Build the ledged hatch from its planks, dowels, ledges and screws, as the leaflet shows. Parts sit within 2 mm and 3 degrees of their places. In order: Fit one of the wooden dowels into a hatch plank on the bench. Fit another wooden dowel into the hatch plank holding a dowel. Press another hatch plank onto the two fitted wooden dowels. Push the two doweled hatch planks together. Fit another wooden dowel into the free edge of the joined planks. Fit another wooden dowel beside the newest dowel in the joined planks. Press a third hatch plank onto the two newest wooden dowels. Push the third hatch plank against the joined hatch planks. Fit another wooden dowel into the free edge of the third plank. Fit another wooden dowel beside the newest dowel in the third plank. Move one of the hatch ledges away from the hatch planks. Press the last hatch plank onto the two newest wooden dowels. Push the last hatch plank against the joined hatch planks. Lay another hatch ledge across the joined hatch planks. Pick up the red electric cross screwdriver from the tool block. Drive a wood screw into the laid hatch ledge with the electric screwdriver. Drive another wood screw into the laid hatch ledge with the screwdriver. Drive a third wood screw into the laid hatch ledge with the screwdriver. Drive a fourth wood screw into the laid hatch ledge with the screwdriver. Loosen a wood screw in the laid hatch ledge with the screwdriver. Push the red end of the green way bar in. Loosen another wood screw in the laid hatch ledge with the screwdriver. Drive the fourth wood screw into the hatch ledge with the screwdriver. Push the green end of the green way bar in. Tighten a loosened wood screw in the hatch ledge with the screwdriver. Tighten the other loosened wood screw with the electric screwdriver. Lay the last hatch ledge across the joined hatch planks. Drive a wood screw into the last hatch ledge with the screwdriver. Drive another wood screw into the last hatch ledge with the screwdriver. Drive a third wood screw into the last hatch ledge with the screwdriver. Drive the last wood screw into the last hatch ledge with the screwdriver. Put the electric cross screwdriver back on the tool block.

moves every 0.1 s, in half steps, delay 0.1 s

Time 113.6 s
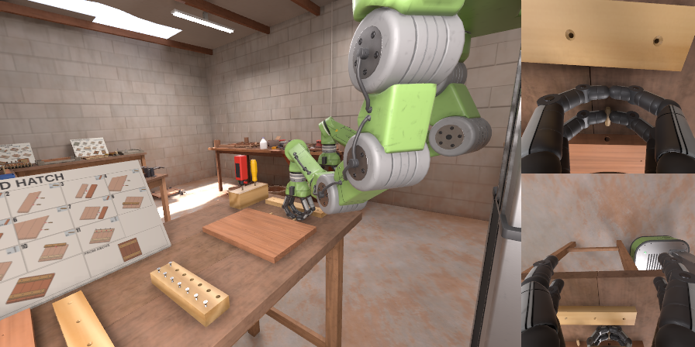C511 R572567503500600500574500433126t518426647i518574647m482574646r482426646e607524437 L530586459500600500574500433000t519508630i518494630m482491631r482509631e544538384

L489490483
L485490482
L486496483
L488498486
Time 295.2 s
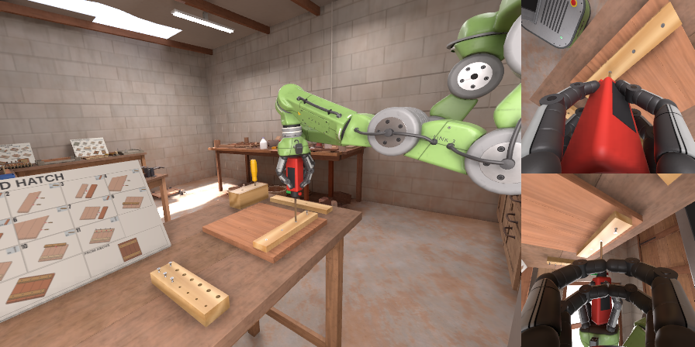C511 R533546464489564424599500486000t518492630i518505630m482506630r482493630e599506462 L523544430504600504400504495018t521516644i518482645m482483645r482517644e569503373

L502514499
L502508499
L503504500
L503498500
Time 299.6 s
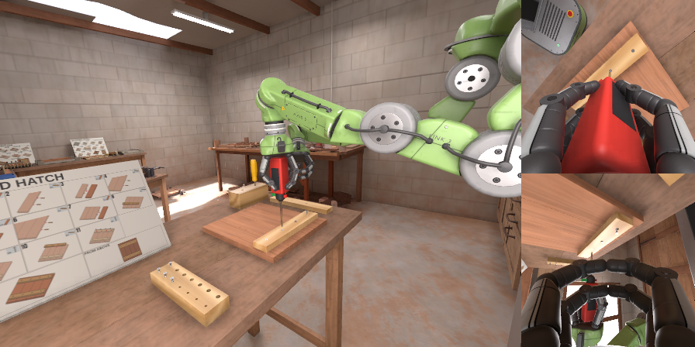C511 R533546464489564424599500486000t518492630i518505630m482506630r482493630e600506462 L510541417505600502400505494018t521516644i518482645m482484645r482517645e564501368

L502514496
L503516495e503504497
L504520492
L504526492
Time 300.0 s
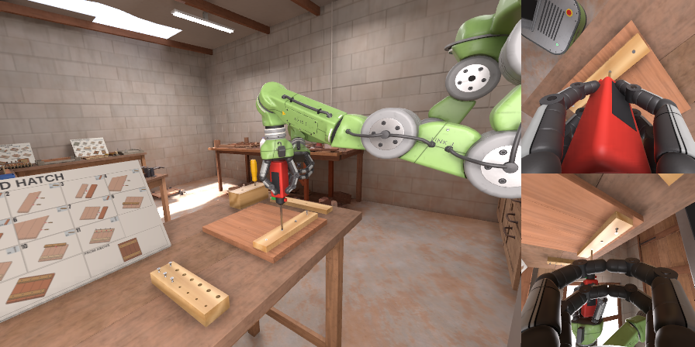C511 R533546464489564424599500486000t518492630i518505630m482506630r482493630e600506462 L511544417504600503400505493018t521516644i518482645m482484645r482518645e565502367

L502530493
L501532494
L501534494
hold
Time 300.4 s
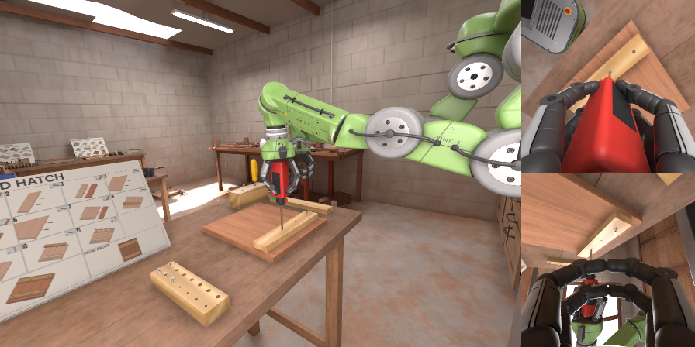C511 R533546464489564424599500486000t518492630i518505630m482506630r482493630e599506462 L511544417504600504400504494018t521516644i518482645m482484645r482517645e565503367

hold
L503532495
L503530495
L502528496
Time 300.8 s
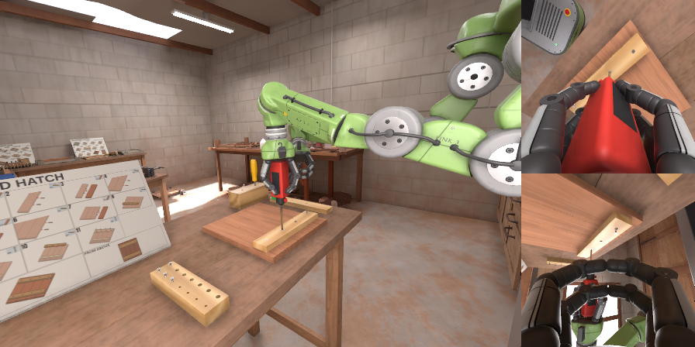C511 R533546464489564424599500486000t518492630i518505630m482506630r482493630e599506462 L511544416504600503400504495018t521516644i518482645m482483645r482517645e564503367

L502526496
L502524496
Rm500499499 L502522496
L503516497
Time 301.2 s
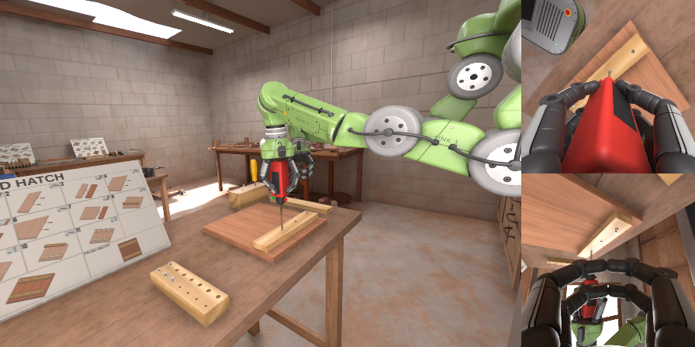C511 R533546464489564424599500486000t518492630i518505630m482506630r482493630e599506462 L511543417504600503400504494018t521516644i518482645m482484645r482517645e564502367

L502510499
Rm500498499 L503504500
L503502500
hold
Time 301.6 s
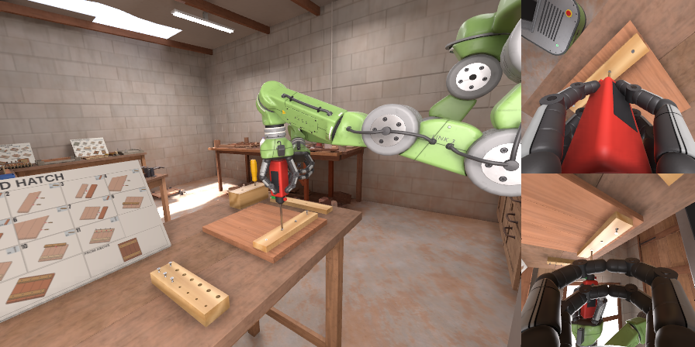C511 R533547464489564424599500486000t518492630i518505630m482507630r482493630e599506462 L510543417505600502400505494018t521516644i518482645m482484645r482517645e564501367

L503500497
hold
hold
hold
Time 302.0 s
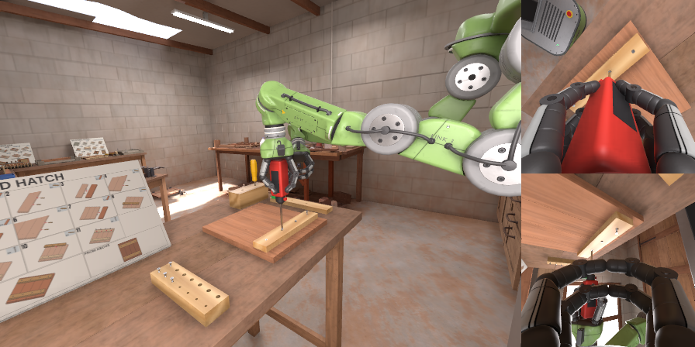C511 R533546464489564424599500486000t518492630i518505630m482507630r482493630e600506462 L510543417505600502400505494018t521516644i518482645m482484645r482517645e564501367

L502496499
L502492499
L502484499
L503474497
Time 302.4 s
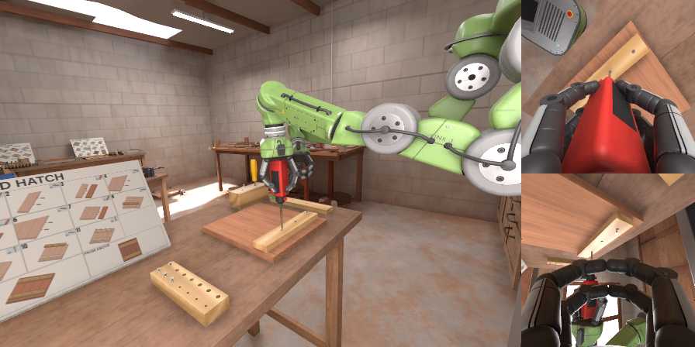C511 R533546464489564424599500486000t518492630i518505630m482507630r482493630e600506462 L510542417505600502400505494018t521516644i518482645m482484645r482518645e564500367

Rm500497499 L506462501500504500500
R502500499 L511456507500510500500
L515456518500520500500
L521468529500528500500e499480521
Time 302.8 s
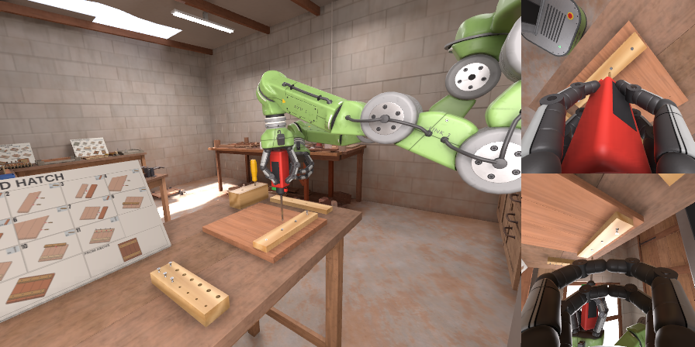C511 R533547464489564424599500486000t518492630i518505630m482506630r482493630e600506462 L512535418505600502400505498018t521516644i518482645m482484645r482518645e564496368

L525478534500534500500e500490526
L528484537500538500500e502490524
R503496497 L529484538500540500500
L529488538500540500500
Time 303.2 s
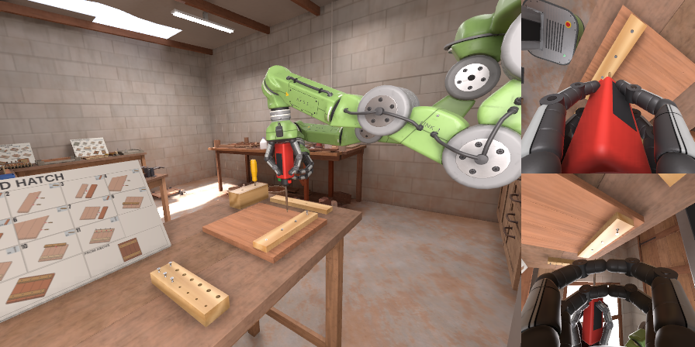C511 R532547464489564424599500486000t518492630i518505630m482506630r482493630e599506462 L516531426505600500403505523018t521516644i518482645m482484645r482518645e565492372

L531490537502540499500e503494526
Rm500498499 L531488537503540500500
L529486538501538502500
Re497498503 L529488538500538500500e504492530
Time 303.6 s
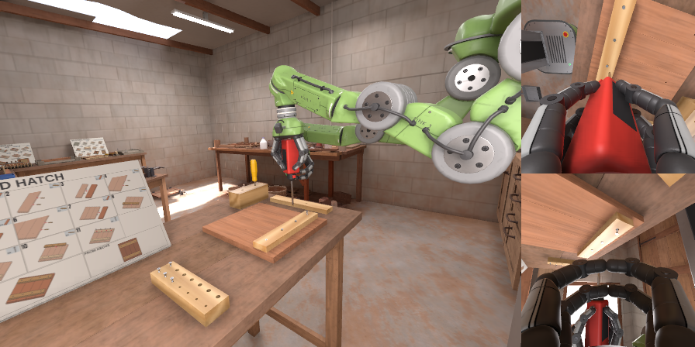C511 R533547464489564424599500486000t518492630i518505630m482506630r482493630e599506462 L522529434505600499413505550018t521516644i518482645m482484645r482518645e566490377

L529490538500538500500
L528492537503540500500
L528496534503536500500
L525504526501532502500
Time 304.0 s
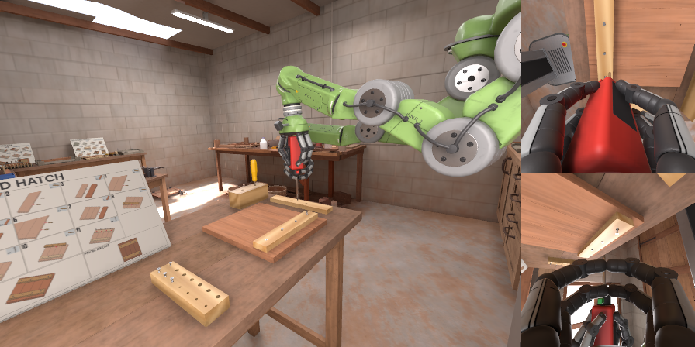C511 R533547464489564424599500486000t518492630i518505630m482506630r482493630e599506462 L527528443505600497431505572018t521516644i518482645m482484645r482518645e567488383

L516518516500520500500
L508526506502510499500
L502520499
L502506496501500502500
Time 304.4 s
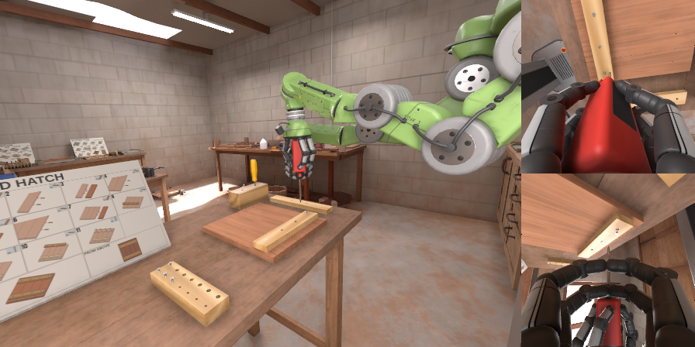C511 R533547464489564424599500486000t518492630i518505630m482506630r482493630e599506462 L530533447505600497440505580018t521516644i518482645m482484645r482518645e569490386

L502498496
R503498497
R503498495
R499498480
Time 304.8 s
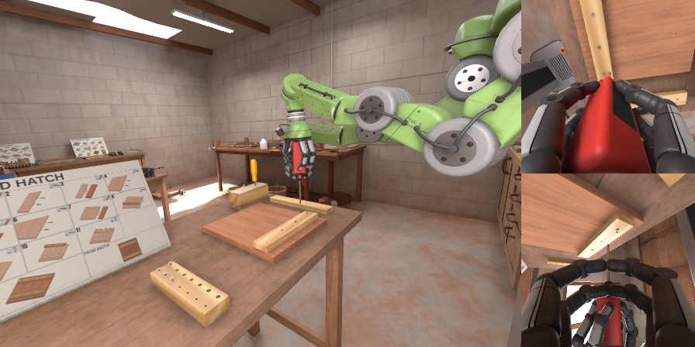C511 R533547464489564424599500486000t518492630i518505630m482506630r482493630e600506462 L530533447504600497440505580018t521516644i518482645m482484645r482518645e569491386

R496498464
R498498463
R498496470
R501498479
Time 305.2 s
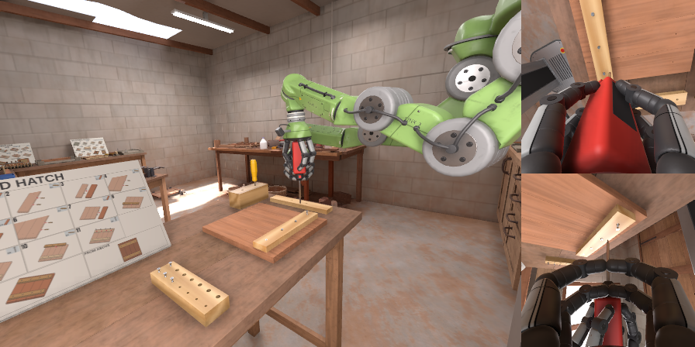C511 R532547458489565424599500486000t518492630i518505630m482506630r482493630e600509459 L530533446504600497440505580018t521516644i518482645m482484645r482518645e569491386

R500498484
R500498487
R500498487
R500498484
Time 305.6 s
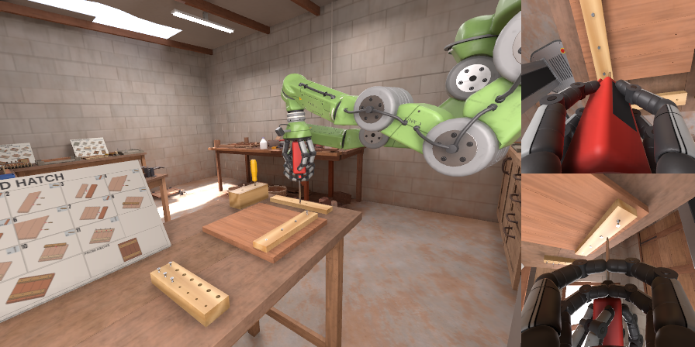C511 R531547456489564424599500486000t518492630i518505630m482506630r482493630e601510458 L530533446504600497440505580018t521516644i518482645m482484645r482517645e569491386

R500498484
hold
R502498496
R503498503
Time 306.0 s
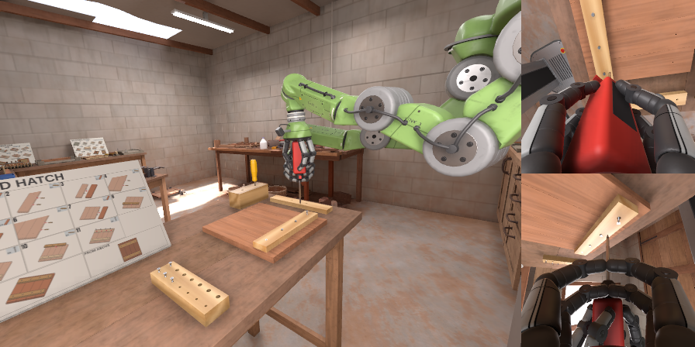C511 R531547454489564424599500486000t518492630i518505630m482506630r482493630e601511456 L530533446504600497440505580018t521516644i518482645m482484645r482517645e569491386

R505498512
R508498525500500500500
R507498533
R508498538
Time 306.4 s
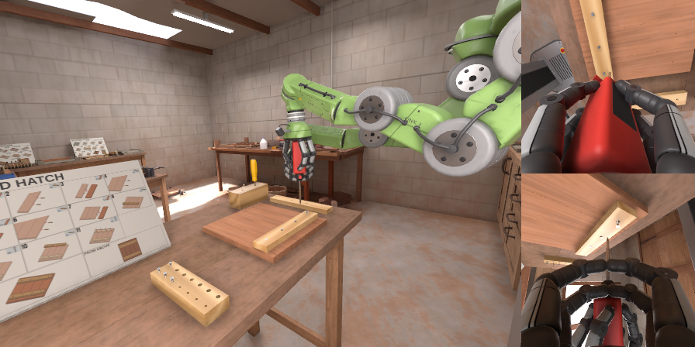C511 R532547459489564424599500486000t518492630i518505630m482506630r482493630e600508459 L530533447504600497440505580018t521516644i518482645m482484645r482518645e569491386

R508498535
R507498520
R504498505
hold
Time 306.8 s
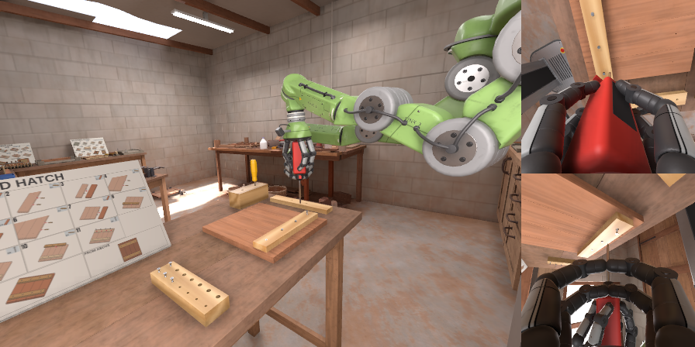C511 R533547464489564424599500486000t518492630i518505630m482506630r482493630e599506463 L530533447504600497440505580018t521516644i518482645m482484645r482518645e569491386

hold
R504500502504498499500 L502496496500494500500
R505502509512494498500 L505498496500486500500
R504504515517490499500 L506498498500478500500
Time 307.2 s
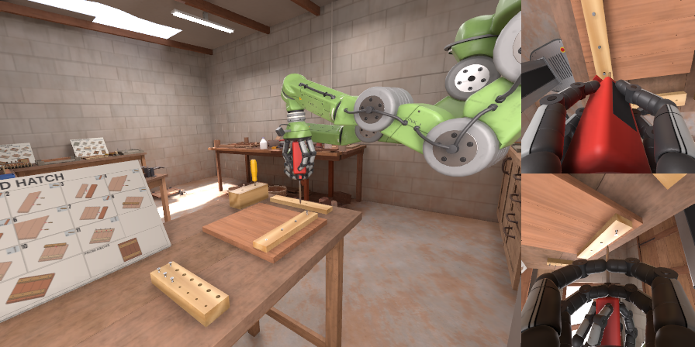C511 R533547466491567426599500488000t518492630i518505630m482506630r482493630e599504463 L530533446504600497437505577018t521516644i518482645m482484645r482518645e569491386

R505506519522488498500 L507498496500472500500
R506508523526486497500 L506498495500466500500
R509508526530484498500 L509498495500462500500
R510508531533482502500 L509498495500460500500
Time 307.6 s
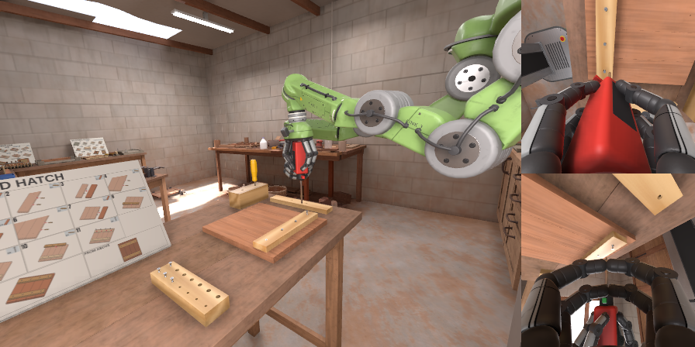C511 R534549470498577436600500496000t518492630i518505630m482506630r482493630e597500463 L531533447505600498423505563018t521516644i518482645m482484645r482518645e569493386

R510510531534482500500 L509498495500460500500
R510512531534482500500 L509500495500460500500e502504496
R509512529533482502500 L509500495500460500500e503500495
R512512529532482504500 L509498495500460500500e503500495
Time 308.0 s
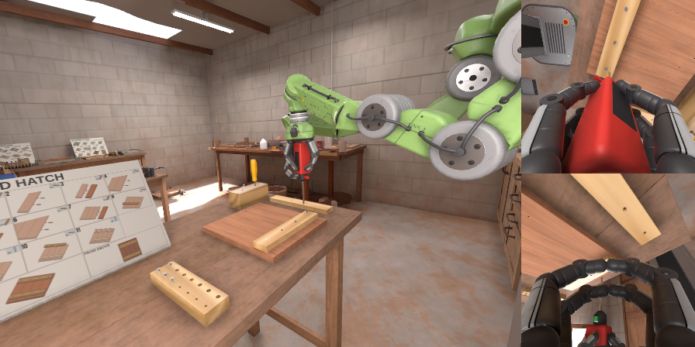C511 R536552478504589455600500509000t518492630i518505630m482506630r482493630e596498461 L533534446505600499408505539018t521516644i518482645m482484645r482518645e570495385

R512512529532482504500 L509498495500460500500e502502496
R512512529534482506500e501508492 L510496497502460499500e502504496
R510512531534482506500 L510498497502462499500e502504496
R510512528532482507500 L507498496500470500500e502502499
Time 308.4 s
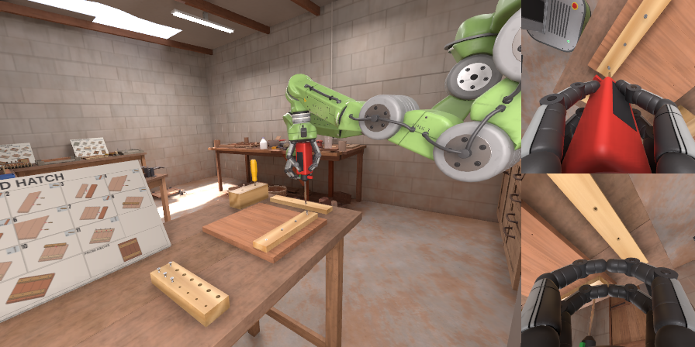C511 R538556487505598480597500523000t518492630i518505630m482506630r482493630e599500456 L535534446506600501400505508018t521516644i518482645m482484645r482518645e571496383

R510512525529484507500 L505498496500480500500
R508508519521488506500 L505498496500486500500
R505504512514492504500 L503498497500488500500
R504502507510494502500
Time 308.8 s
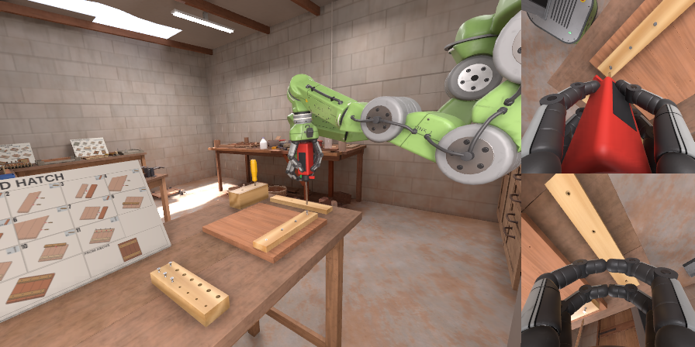C511 R539558492501600496595500532000t518492630i518505630m482506630r482493630e603505452 L536535446505600502400505495018t521516644i518482645m482484645r482518645e572497383

R505502506510496502500
L502496496
R503500500503498500500
hold
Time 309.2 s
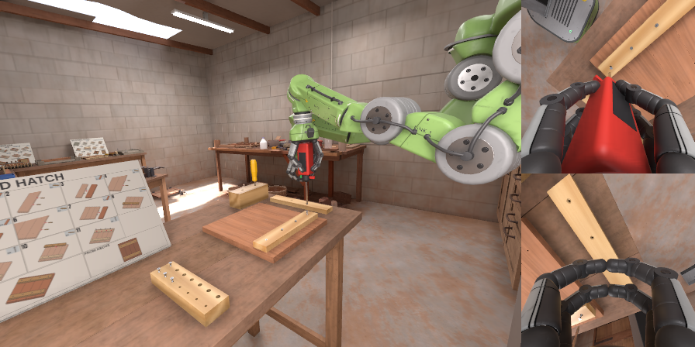C511 R539558493500600500594500534000t518492630i518505630m482506630r482493630e604506451 L536534446505600502400505494018t521516644i518482645m482484645r482518645e572497383

hold
L499508493
R502498496 L498518488
L498522488e499516496
